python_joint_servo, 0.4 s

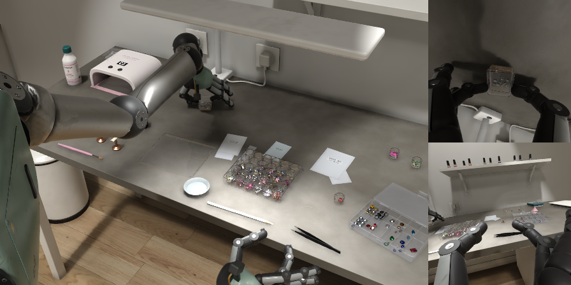R joints 23 23 -83 99 47 -1 119, 528 98 95, 81 56 18, 58 -81 -6, 42, tips 0 -30 145, 23 102 129, 0 29 146, -23 99 132. L joints 44 31 39 46 33 -76 -101, 545 774 17, 23 23 -95, -93 32 -15, 34, tips 0 27 128, 23 -82 143, 0 -25 131, -23 -78 145. Torso joints 654. Camera 283 -529 860, 17 78 -60, 97 -24 -4
right.servo_j([0.406, 0.397, -1.448, 1.720, 0.827, -0.022, 2.075])
right.gripper.move(0.042)
right.move_thumb(0.000, -0.030, 0.145)
right.move_index(0.023, 0.102, 0.129)
right.move_middle(0.000, 0.029, 0.146)
right.move_ring(-0.023, 0.099, 0.132)
left.servo_j([0.775, 0.544, 0.684, 0.801, 0.573, -1.330, -1.754])
left.gripper.move(0.034)
left.move_thumb(0.000, 0.027, 0.128)
left.move_index(0.023, -0.082, 0.143)
left.move_middle(0.000, -0.025, 0.131)
left.move_ring(-0.023, -0.078, 0.145)
torso.move(0.654)

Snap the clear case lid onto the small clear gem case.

right.move_thumb(0.000, -0.031, 0.145)
right.move_index(0.023, 0.102, 0.130)
right.move_middle(0.000, 0.030, 0.146)
right.move_ring(-0.023, 0.103, 0.128)
left.servo_j([0.839, 0.596, 0.581, 0.657, 0.566, -1.336, -1.703])
left.gripper.move(0.019)
left.move_thumb(0.000, 0.021, 0.127)
left.move_index(0.023, -0.079, 0.144)
left.move_middle(0.000, -0.017, 0.128)
left.move_ring(-0.023, -0.079, 0.145)
